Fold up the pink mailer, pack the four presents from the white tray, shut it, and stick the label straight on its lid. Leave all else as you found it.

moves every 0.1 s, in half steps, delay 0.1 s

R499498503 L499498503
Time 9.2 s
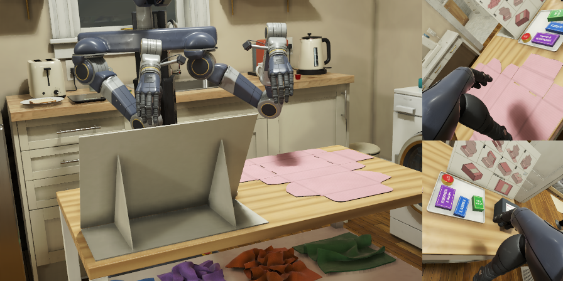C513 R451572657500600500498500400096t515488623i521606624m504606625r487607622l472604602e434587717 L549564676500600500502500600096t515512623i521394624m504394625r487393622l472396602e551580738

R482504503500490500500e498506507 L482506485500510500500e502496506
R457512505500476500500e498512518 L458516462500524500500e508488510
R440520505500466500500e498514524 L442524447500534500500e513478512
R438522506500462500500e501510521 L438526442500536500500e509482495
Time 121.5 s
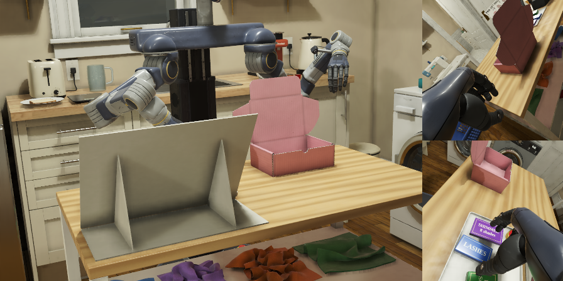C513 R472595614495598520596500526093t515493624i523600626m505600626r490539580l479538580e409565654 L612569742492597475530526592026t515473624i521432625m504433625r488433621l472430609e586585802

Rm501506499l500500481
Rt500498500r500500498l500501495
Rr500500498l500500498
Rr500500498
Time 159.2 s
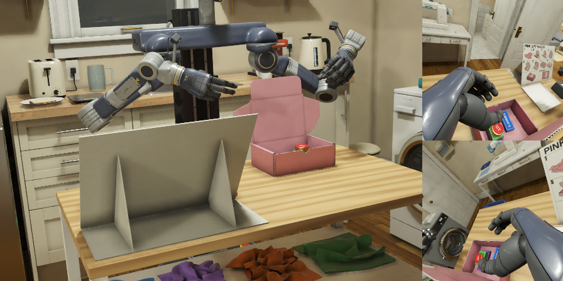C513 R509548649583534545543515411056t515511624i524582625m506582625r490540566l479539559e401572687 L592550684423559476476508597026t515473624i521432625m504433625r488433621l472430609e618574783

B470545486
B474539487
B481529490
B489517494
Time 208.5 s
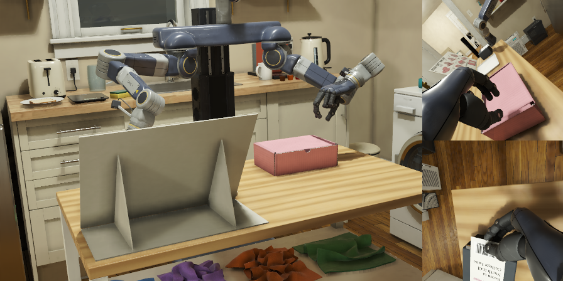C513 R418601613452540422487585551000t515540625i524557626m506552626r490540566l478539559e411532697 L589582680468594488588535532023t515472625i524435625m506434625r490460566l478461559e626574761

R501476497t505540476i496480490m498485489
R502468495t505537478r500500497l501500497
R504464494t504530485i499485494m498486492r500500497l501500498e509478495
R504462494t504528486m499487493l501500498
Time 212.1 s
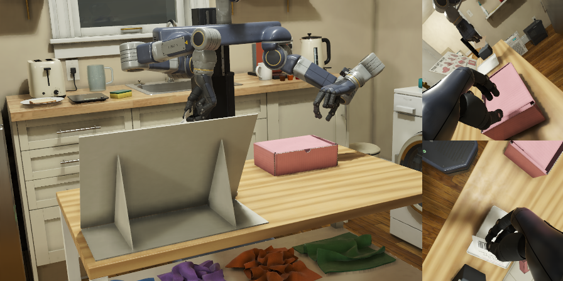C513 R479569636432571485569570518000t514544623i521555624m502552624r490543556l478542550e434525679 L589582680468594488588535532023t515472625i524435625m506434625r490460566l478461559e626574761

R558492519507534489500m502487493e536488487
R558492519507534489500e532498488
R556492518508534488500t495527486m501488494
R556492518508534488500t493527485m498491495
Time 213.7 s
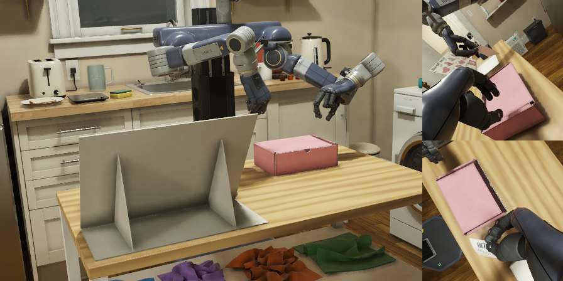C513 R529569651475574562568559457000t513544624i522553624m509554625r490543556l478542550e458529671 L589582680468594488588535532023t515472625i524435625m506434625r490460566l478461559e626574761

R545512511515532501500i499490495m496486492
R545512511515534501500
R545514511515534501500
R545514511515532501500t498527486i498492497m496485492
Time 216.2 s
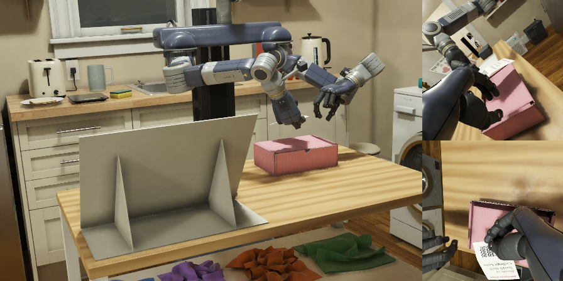C513 R566579660540542581520583448000t511548623i523552624m505555626r490543556l478542550e470543670 L589582680468594488588535532023t515472625i524435625m506434625r490460566l478461559e626574761

R499510496489520500500
R498516494485528499500e464496501
R500516494484532497500e460490502
R500516494483532496500
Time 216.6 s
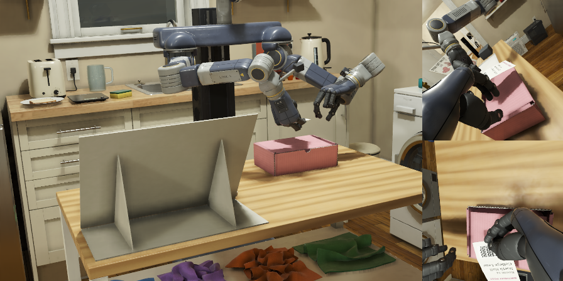C513 R566581659550547573513579440000t512548622i523552624m505555626r490543556l478542550e464543670 L589582680467594488588535532023t515472625i524435625m506434625r490460566l478461559e626574761

R500516496482532498500t507522488
R501512497487526499500
hold
hold
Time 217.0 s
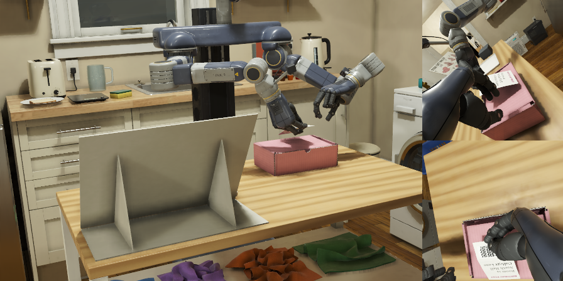C513 R567585657565553554500571430000t512548622i523552624m505555625r490543556l478542550e458541671 L589582680467594488588535532023t515472625i524435625m506434625r490460566l478461559e626574761

hold
Rt507522489m499479486
R499502503
R499508503
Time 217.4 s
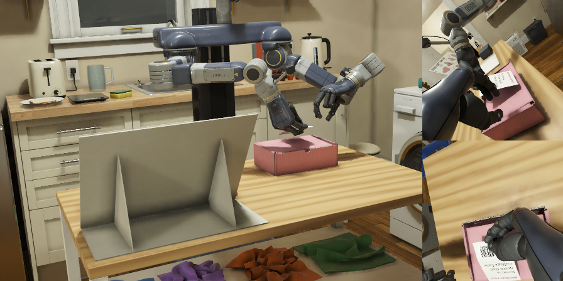C513 R567585657566553553499571429000t512548622i523552624m505555625r490543556l478542550e457541671 L589582680467594488588535532023t515472625i524435625m506434625r490460566l478461559e626574761

R497514503500502500500
R497514503
R498512501 L490500502502500495500
R498508501 L477504502505500485500
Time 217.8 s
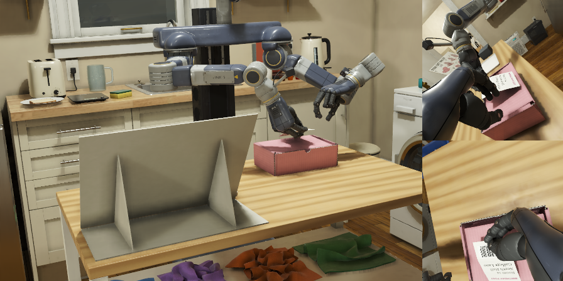C513 R567588657567553552499571429000t513548622i523552624m506554625r490543556l478542550e457542671 L589582680468594488588535532023t515472625i524435625m506434625r490460566l478461559e626574761

R498506501 L467508504507498480500e505482490
R499504498 L463508505507498478500e507478489
R499502498t508522489i497489495m498478485 L463508505507500478500
R500502500 L463510505509500478500
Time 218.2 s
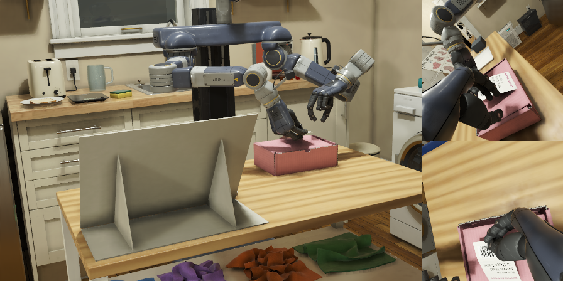C513 R567589656567553552499571429000t513548622i523552624m506554625r490543556l478542550e457543671 L584584680480598492591521534023t515472625i524435625m506434625r490460566l478461559e627570759

R500504500 L463510503509498478500
R500504500 L465508503507498478500
R499506498 L461510500505500485500
R499508498 L455516493502500493500
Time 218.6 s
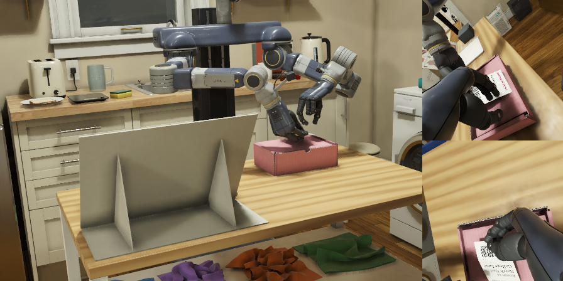C513 R568590656567553552499571429000t514547622i523553624m506554625r490543556l478542550e458544671 L577587681497600499593503536023t515472625i524435625m506434625r490460566l478461559e627566754

R499508498 L452520486
R500508500 L451520484500500500500e484502474
R500508500e506500500 L455522487
R500508500 L462524489
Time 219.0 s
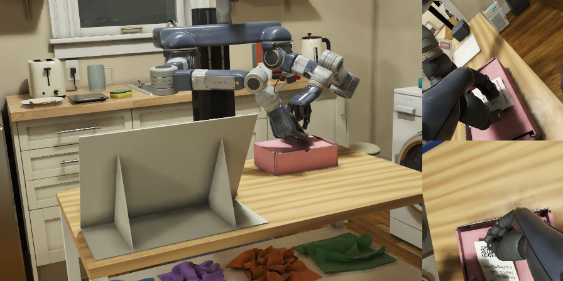C513 R568592655567553552499571430000t514547623i523553624m506553625r490543556l478542550e458545671 L567591678500600500593500536023t515472625i524435625m506434625r490460566l478461559e624566749

L474526493
R498502501 L487528499
L497522497
R499498503 L504510492
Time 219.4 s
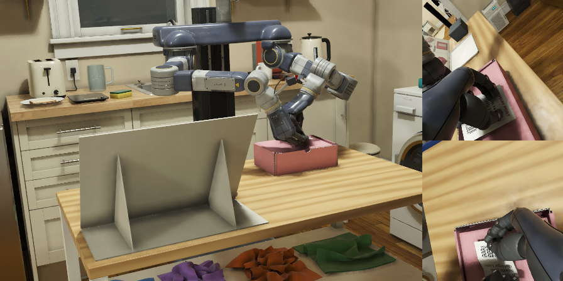C513 R568594655566553552499571430000t514547623i523553624m506554625r490543556l478542550e458545671 L561597676500600500593500536023t515472625i524435625m506434625r490460566l478461559e621569747

R500500504t508521490m498479486 L508504486
L509504484
L506506487i499499501
Rt507520491 L504510494
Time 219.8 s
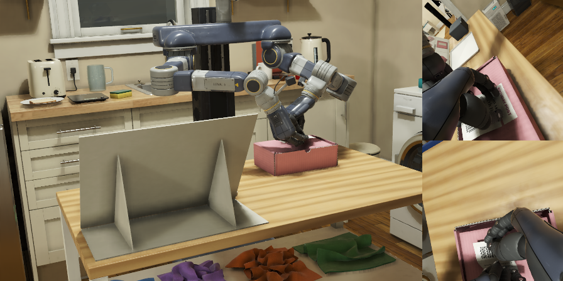C513 R568594655567553552499571429000t514547623i523552624m506554625r490543556l478542550e458545671 L562598673499600500593501536022t515472625i524435625m507434625r490460566l478461559e620568746

Rt508524488i497487494m498478484 L505512496m499499501
R499502503t508528484i497485492m498476482 Li500497501
Rt509532481i497483491m498474480
Ri497482490 Lm499499502
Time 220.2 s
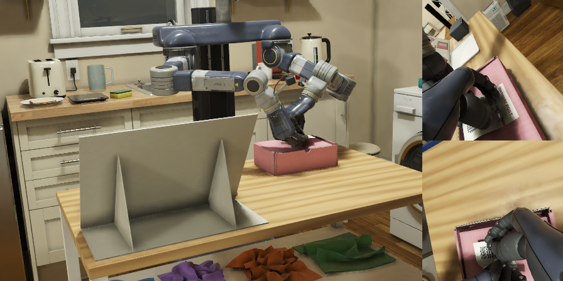C513 R568594656567553552499571430000t514547623i522553624m506554625r490543556l478542550e458545671 L562598673499600500594501535022t515472625i523436625m507435624r490460566l478461559e620568745

Lm499499502
R497502503498502501500i497483491 L504510499499500498500
R497502503498504501500 L504508499499502498500i500497500
R494500502501506502500 L506506498499504498500m499498501
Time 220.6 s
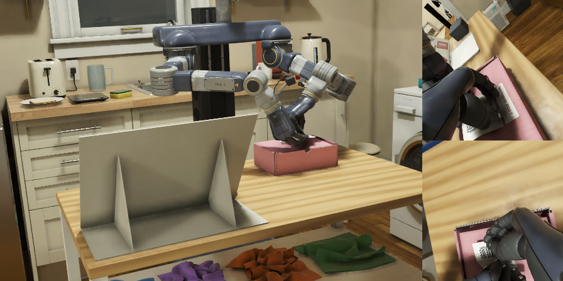C513 R568594655568553551499571429000t514547623i523552624m506554625r490543556l478542550e458545671 L562598673499600500594501535022t515472625i523435626m506435625r490460566l478461559e620568745

R492500501501506502500 L505508496501506497500
R492502501499506503500 Li501500500
L504508499499502498500t500501500m499498502
Lt500501499
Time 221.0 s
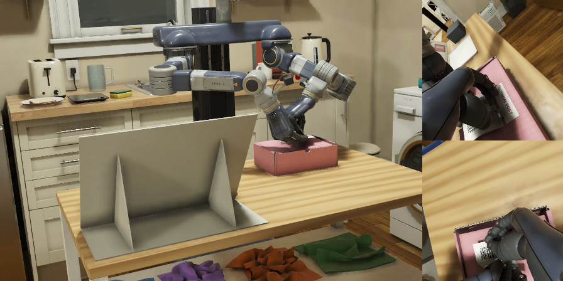C513 R567593655569553549496571430000t514547623i522552624m505554625r490543556l478542550e457545671 L562598673500600500595500531023t515472625i523433626m506435625r490460566l478461559e619568744

Li500501500
Lm500497502
R498500501500500500500
Lt500500501i500501500
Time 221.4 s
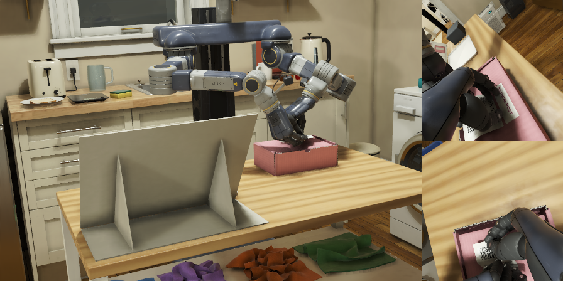C513 R567593655570553549495571430000t514547623i522552624m505554625r490543556l478542550e457544671 L562598673499600499595501530023t515473624i524433626m506435625r490460566l478461559e619568745

hold
hold
R500500500500500500500 Li499501500m500496502
Li499502500
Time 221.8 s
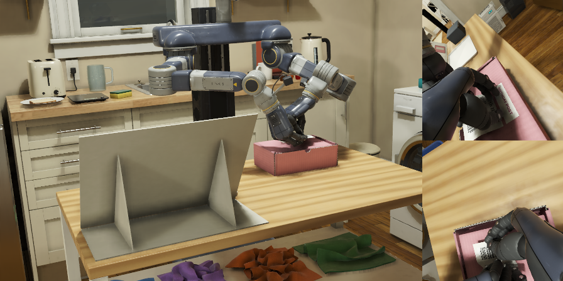C513 R567593655570552549496571430000t514547623i522552624m505554625r490543556l478542550e457545671 L562598673499600499595501530023t515472624i524434626m506435625r490460566l478461559e619568745

L504508499
L504508499502498499500
Rt508523489i498487494m499480487
Rt502507498i500496499m500494497 Lm499496503
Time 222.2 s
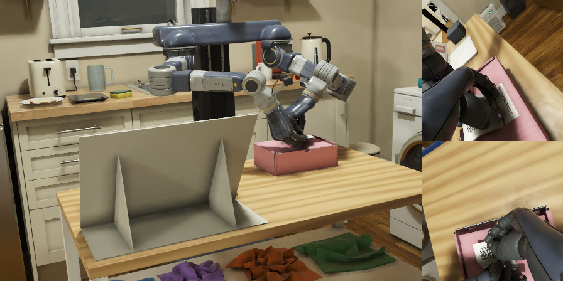C513 R567593655570552549496571430000t514547623i522552624m505554625r490543556l478542550e457545671 L562598673499600500595501531023t515472624i523435626m506435625r490460566l478461559e619568744

Rt500499500i500501500m500501500
Rt500497500i500503500m500502500 Li500499500
Rt500496500i500504500m500503499 Lm500495502
Rt501494500i500505500m500503499
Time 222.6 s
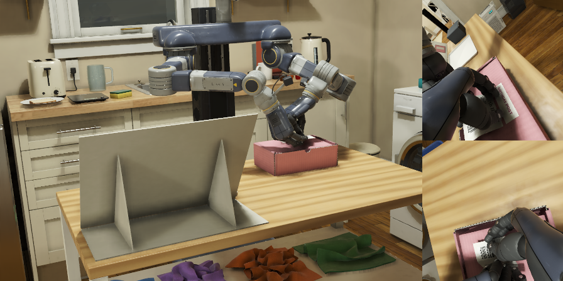C513 R567594655570552549496571430000t513546623i522555624m505557626r490543556l478542550e457545671 L562598673499600500595501531023t515472625i523435626m506435625r490460566l478461559e619568745

Rt501486501i500513501m500509499r500499502l500499501
Rt501487501i500514500m501509498r500498506l501498505
R498498501t501490501i501514500m501507498r500498504l501497505
Rt501493501i501510501r500498507l501499506 Li501500500
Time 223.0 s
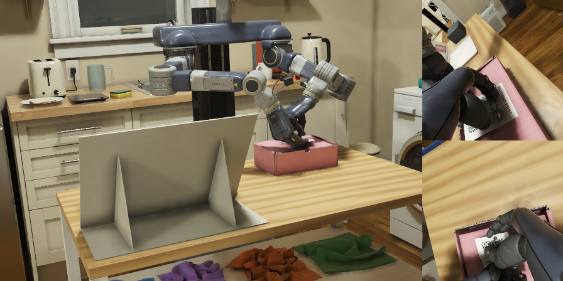C513 R567594655570552549496571430019t515534623i523567624m506569625r490541560l479540555e457545671 L562598672499600499595501531023t514472624i523434626m506433626r490460566l479461559e619568745

Rt500493501i501508501m501500499r500499505
Rt500492501i500498501r500500505l500500503 Ll500500501
Rt499492501i500492500m501500500r500500502l500500502 Lt501501500
R501498497498500501500i500491500m501499500 Lm500498501
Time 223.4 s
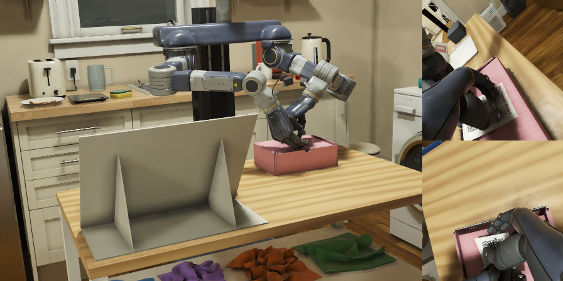C513 R567594655570552549496571430024t516532624i524573625m506568624r490540565l479539558e457545671 L562598672499600499595501531023t514472624i524434626m506433626r490460566l479461559e619568745

R502496493t498493501m500499501 Ll500500501
R503494490498500501500t498494501 Lt501501500
R505492485 Lt501501500m500498500
R507488480
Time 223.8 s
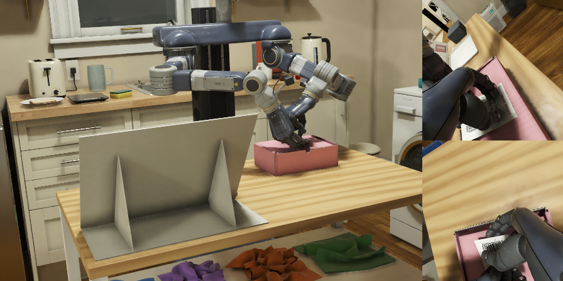C513 R568593654569553549496571430025t515525625i524565625m506566625r490540566l478539559e458545671 L562598672499600499595501531023t515472624i524435625m506433626r490460566l479461560e619568745

R502484476t500502500 Lm501499500
R484486474t500504499m501502501 Li500499500l500500499
R466490472498500501500 Lt502500501m500501500
R452494475498496501500
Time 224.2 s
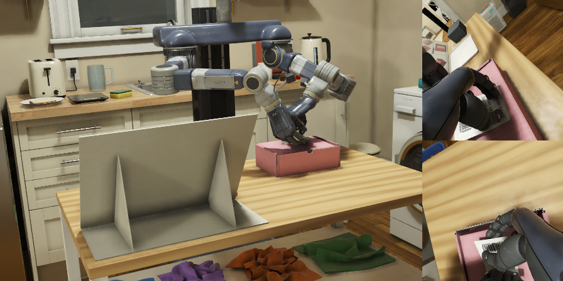C513 R566591649569553549496571430023t515528624i524565625m506566626r490540566l479539559e457545671 L563598672499600500595501531023t514472624i524435625m507432626r490460566l479461560e619568744

R449498483497488499500t500501500e466504506 Lt503501501i500499500m500502500
R456506504497478499500m499498499 Li500499500
R467508515497470499500
R473508519497466499500 Li500499500
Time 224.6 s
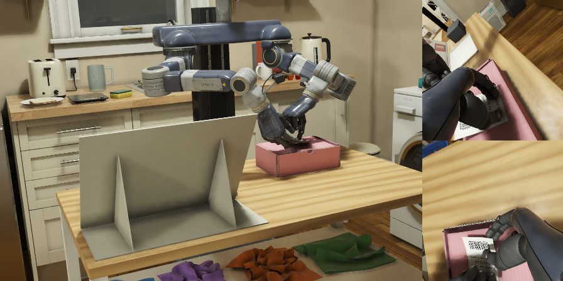C513 R556591648561554558507570429022t515528624i524565625m506566625r490540566l479539559e451547672 L563598672500600500595500531023t514472624i524434625m507434626r490460566l479461559e619568744

R472508517497466499500m500499500 Lt504501500
R475510518497466499500 Lt504502500
R478512517497472499500 Lm500501499
R489518511498484501500 Li500499501
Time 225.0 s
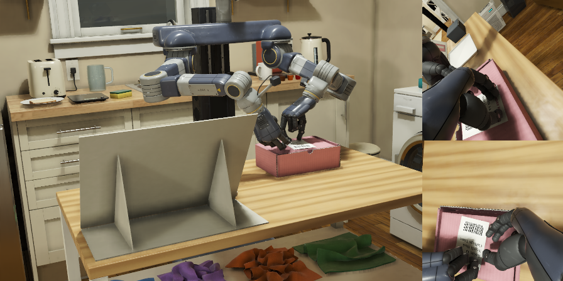C513 R550594652546554570525568431022t515528624i524565625m506565625r490540566l479539559e450551673 L563598672500600500595500531023t514472624i524434625m507434625r490460566l479461559e619568744

R495520504500494500500
R499514503 Lt502497500i499500500m500502500
R500512504m500504501e504498499 Lt500491498i500502499m499504499r500499498l500500498
Rm499506502 Lt500487497i500505499m499506498r500500497l501500497
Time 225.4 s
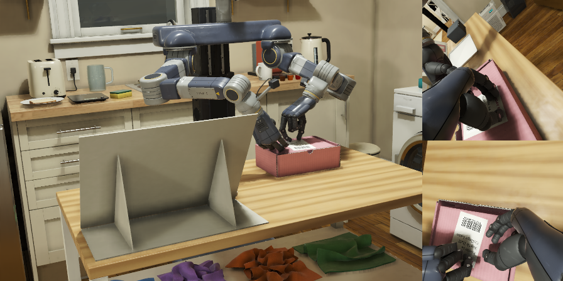C513 R549595652545554571527567431019t515528624i524565625m507560623r490540566l479539559e450552673 L563598672500600500595500531022t516472624i523434625m507436625r490460566l479461559e619568744

Rm499508503 Lt500489497i500504499m500503498
Rm499509503 L499506498t500496499i500501500m501500500r500500497l501499497
Rm499510503 L507504489499494498500t499510502i501496501m500494502r500500502l500500502
Rm499510504 L511502479499490498500t499511503i501495502r500500502
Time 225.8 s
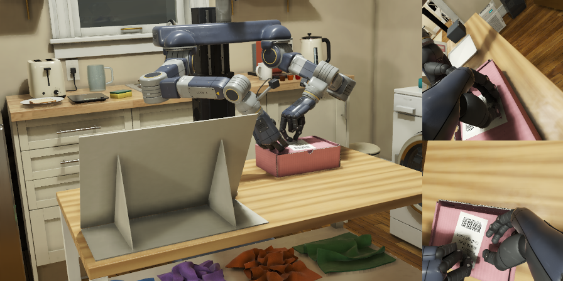C513 R550595652545555571527567431019t515528624i524565625m507560624r490540566l479539559e450551673 L562598672499600500595501532008t516462622i523438624m506439623r491460562l479460556e619568744

R500500500500500500500m499511504 L498500505500504500500i500494502r499499503l500500503
Rm499512504 Lr499500502l500500502
Li500496501l500500501
Rm500511502
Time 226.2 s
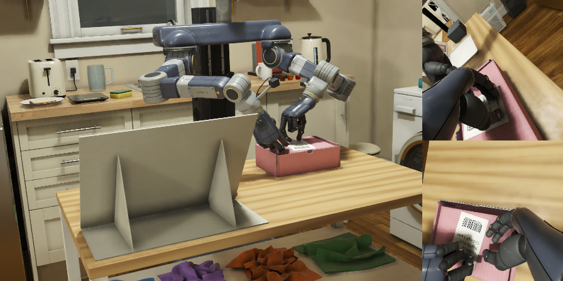C513 R550595652545555571528567431021t515528624i524565625m506563626r490540566l479539559e450551673 L562598672499600500595501531022t514472624i523434625m506434625r490460566l479461560e619568744

Lt502501500
R500508500m500511502 L504504494500498500500
R501514502503502503500 L514508469502492499500i501497501
R501518504504500505500 L523510448502490499500
R500520504504500505500 L523512447
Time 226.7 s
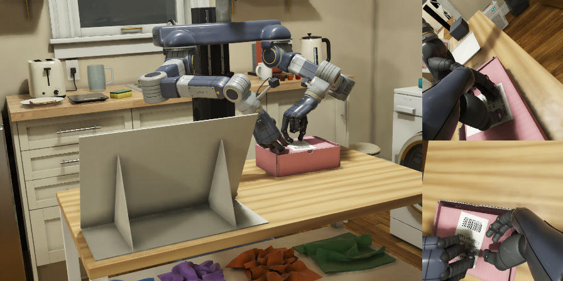C513 R550595652545555570527567431020t515529624i524565625m506563625r490540566l479539559e450551673 L564598668499600501594501535024t516472624i524433626m506434625r490460566l479461560e618567743

Rm500513503 L522510451499498498500t499500500i500499500e485480471
R500516506 L521510454i499499500
Rm499515504 L518510461
L511512479i499500500
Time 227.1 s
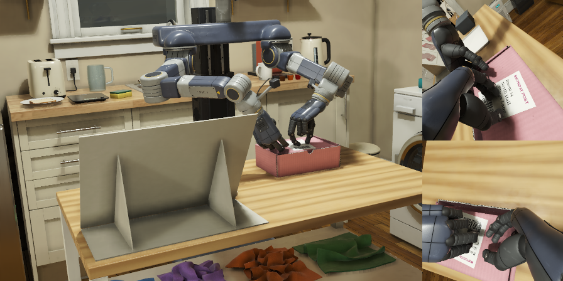C513 R550595652545555570526567431020t515529624i524565625m507562624r490540566l479539559e451551673 L568598657499600501593501536024t516472624i524432626m506434625r490460566l479461560e613563735

Rm499516504 L508512493i499501500
Lt498501501
Rm498516504 Lt497501501i499502500
Rm498516504 Li499503500
Rm498517504
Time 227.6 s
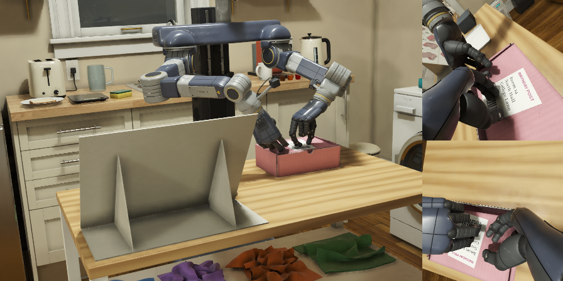C513 R550595652545555570526567431020t515529624i524565625m506563625r490540566l479539559e451551673 L568598656499600501593501536023t517471625i524432626m506434625r490460566l479461560e613562734

R500508504 L506504498t496502500
R494486502 L505482502i499504499
R487464500m499516503 L510460509
R477444500e483468500 L523442521497500503500t501500500i500501500
R469436508m501493499 L541442536496500506500t502499500i500499500
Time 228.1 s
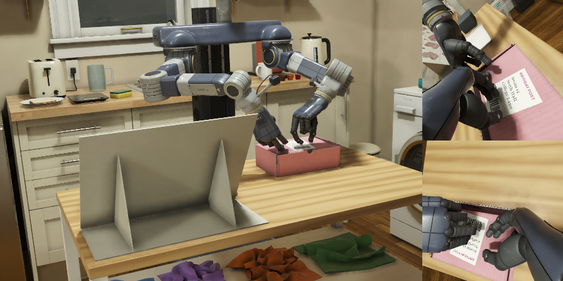C513 R548590652544555571526569432028t515529624i524565625m505579628r490540566l479539559e448547673 L570593657499600501593500536023t513473625i523436625m506434625r490460566l479461560e616560736

R461442510m501487497 L557450545496500508500e538490539
R460448508m501487497 L569460547496500508500
R460452507 L574466545497500510500
R460454507 L574466545497500510500
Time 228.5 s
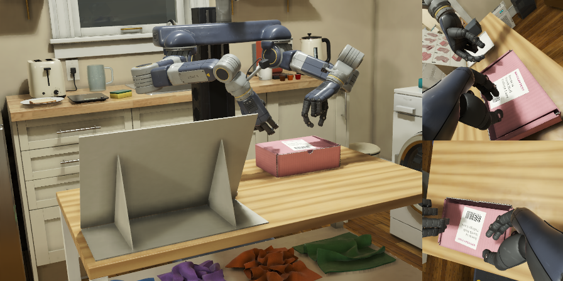C513 R540578653544555571525568432022t515528624i524565625m506566626r490540566l479539559e441541675 L583583666494600497593507536023t515472625i523435625m506434625r490460566l479461560e624560746

R460454507 L573464545499500509500
R460452508 L571464548499502509500e525490538
R459452509e474476512 L573464547497502510500e525486538
R464460507e482476509 L562470539496500508500
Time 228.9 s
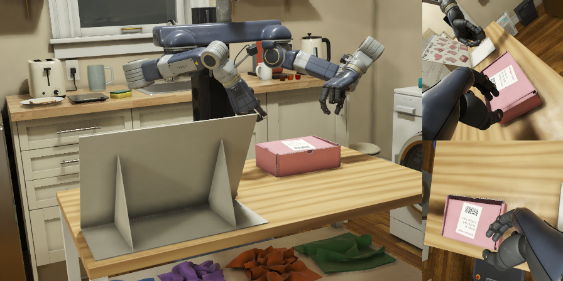C513 R532569654544554571525569432022t515528624i524565625m506565625r490540566l479539559e436539677 L597576675487599496592514536023t515472625i523434625m506434625r490460566l479461560e628559753

R482478504 L531484520
L508496505
L498500501
hold
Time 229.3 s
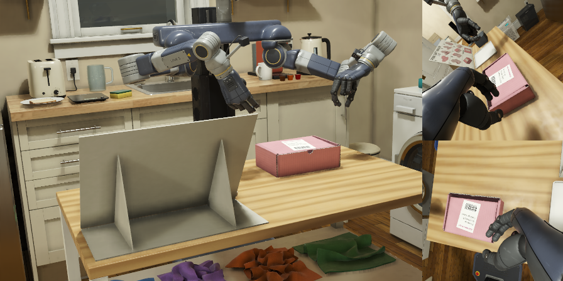C513 R528563655544554571525569432022t515528624i524565625m506565625r490540566l479539559e433535679 L605572680484598494592518535023t515472625i523434625m506434625r490460566l479461560e631558757

hold
hold
hold
hold
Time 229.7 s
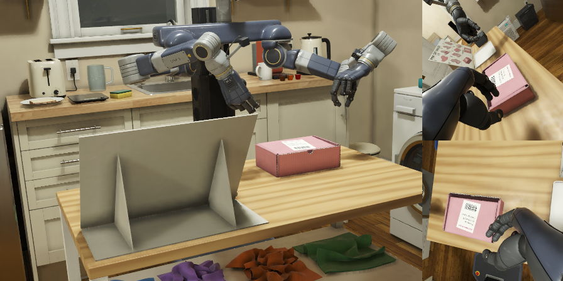C513 R528564655544554571525569432022t515528624i524565625m506565625r490540566l479539559e433535678 L605572680484599494592517535023t515472625i523434625m506434625r490460566l479461560e631558757

Ri500501501
R499498503t500493501i499509502m499493495
Rt500479502i497523502m499482480 L497498503
Rt500467500i495533499m499481465
Rt500467497i493530496m499489461 L499500503
Rm500496474
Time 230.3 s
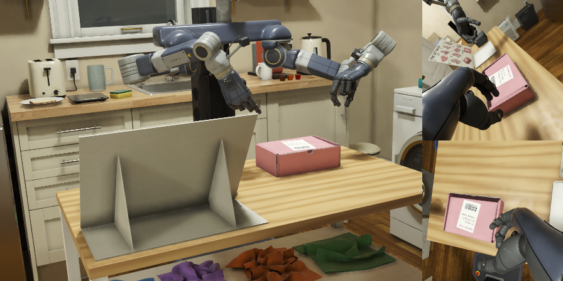C513 R528563655544554571525569432051t515503626i520593627m505545597r490540566l479539559e433535678 L605572680484599494592517535023t515472625i523434625m506434625r490460566l479461560e631558757

Rm501498488
Rm501499494
Ri499501500m501500495
hold
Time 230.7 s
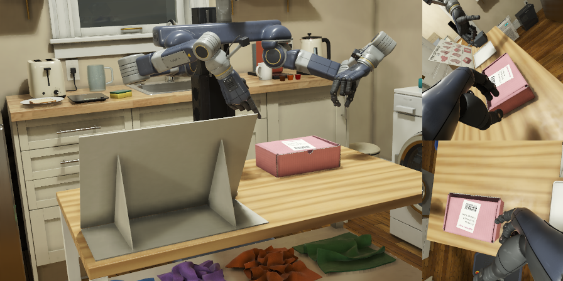C513 R528563655544554571525569432072t515488623i516606623m506543575r490540566l479539559e433535678 L605572680484599494592517535023t515472625i523434625m506434625r490460566l479461560e631558757

Rm500500499
R503502501497496499500t501512502i500488502 L498500501499500503500t500505500i500495500m500495500
R511508500488484496500t501516500 L497506497498500507500
R518514497480474493500t500516497i500488501 L498512494497500510500
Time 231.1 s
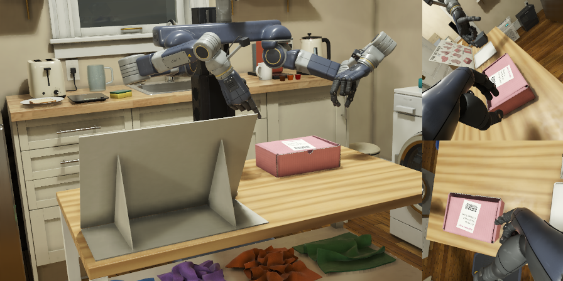C513 R528564654543555572528567431062t515494624i515599625m506543574r490540566l479539559e433536678 L605573680482598494592519535028t515475625i523432625m506432625r490460566l479461560e631558757

R522516496479472491500t500512490i500488491 L498516494497500510500
R523516498480472493500t501512484i500489488 L496514495495500510500
R520516497478472493500t501511486i501489483 L495514493495500510500
R521516499478472491500t500509492i501490490 L495514493495500510500
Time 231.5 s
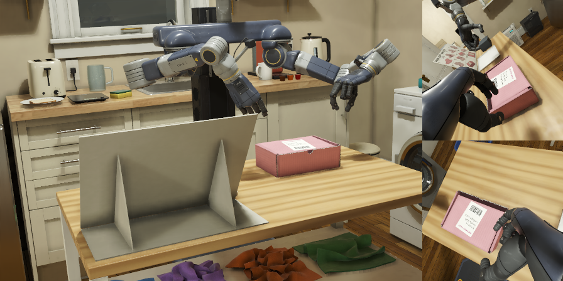C513 R533568653531564570547554430035t516513612i515582616m506543574r490540566l479539559e438539676 L604576678475596491590527535033t515477625i523430625m506429625r490460566l479461560e629562757

R518516497479474491500t500503497i501497494e517512494 L496514495495500510500
R518514497479474491500t500504500i500497499e519510493 L498514494497500510500
R519514499478472493500t500501499i500498499e522508492 L497514493497500510500
R521516499478472493500t500507498i501491497m500500498r500500498l500500499 L495514493495500510500
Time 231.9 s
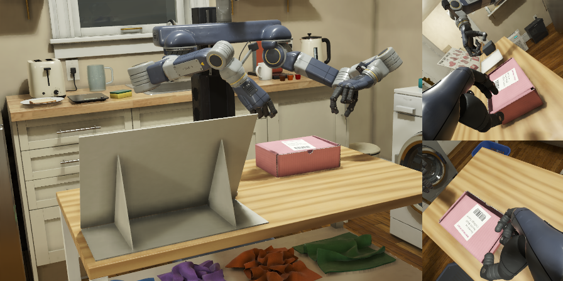C513 R537572652519575564566538435024t516520607i516575607m506543574r490540566l479539559e443542674 L603579675467594488587535534033t515477625i523430625m506429625r490460566l479461560e627566756

R520516497479472491500t500501500i500498500m501500500r500500501l501500500 L496514495495500510500
R519514499479472491500t501507498i501492498m500500498r500500499l501500499 L496512495495500510500
R519514499478472491500t500498501i499503502m500500501r500500501l500500501 L495514493495500510500
R519516499478472491500 L495514493495500510500
